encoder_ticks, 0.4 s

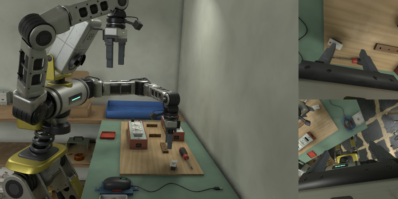R joints 162 20 -119 78 -27 109 -129, 323 -110 1291, 0 0 -100, 0 -100 0, 110. L joints 91 34 -91 87 -89 90 68, 496 153 913, -1 0 -100, -26 97 1, 67. Torso joints 366. Base. Camera 660 -1086 1390, -20 95 -22, 97 22 5
3891,2280,700,2931,1738,3292,576,110,3079,2431,1018,3035,1033,3076,2824,67,366,0,0,2048

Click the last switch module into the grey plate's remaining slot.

3891,2280,700,2931,1739,3292,577,110,3043,2315,1008,2878,1009,3041,2591,67,366,0,0,2048
